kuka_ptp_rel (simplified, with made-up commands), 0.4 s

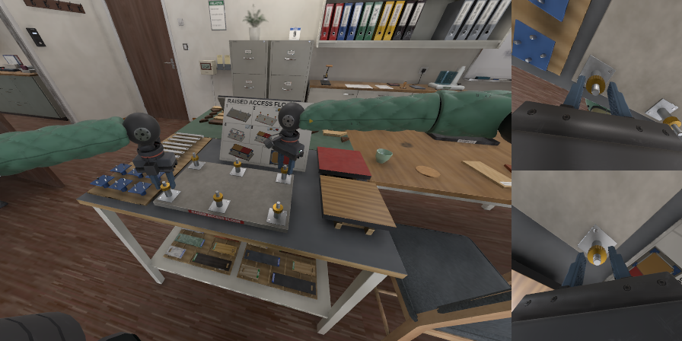R joints 104 27 -103 107 -80 80 115, 707 22 53, 0 0 -100, 61 79 0, 40. L joints 111 84 -107 134 94 -92 -115, 520 427 52, -1 0 -100, 27 -96 0, 40. Torso joints 520. Base. Camera 146 22 454, 78 17 -60, 21 -98 0

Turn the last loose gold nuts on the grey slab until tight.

R: PTP_REL {A1 -2.18, A2 0.38, A3 2.55, A4 0.03, A5 -1.51, A6 2.06, A7 -47.67}
L: PTP_REL {A1 1.20, A2 0.21, A3 -1.27, A4 -0.07, A5 0.23, A6 0.52, A7 47.72}
